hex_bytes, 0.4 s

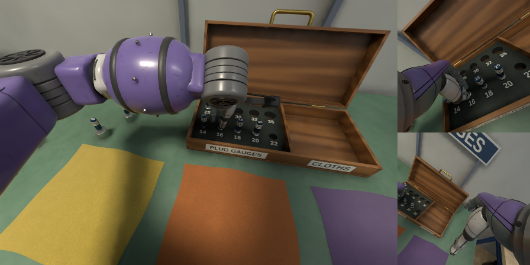R 390 -18 149, 0 100 0, 15 0 99, 96, tips 15 -12 123, 21 106 124, 4 106 125, -13 107 122. L 67 322 326, -1 100 2, -15 2 -99, 7, tips 15 -34 124, 20 -56 126, 4 -56 126, -13 -49 122. Base. Head 9 49. Camera 385, 0 75 66, 100 0 0

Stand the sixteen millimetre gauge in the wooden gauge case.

8008008008008008000008008008008008008008008008008008008008047FE821800800800FFF800800800800800800800800800800800800800800800800800
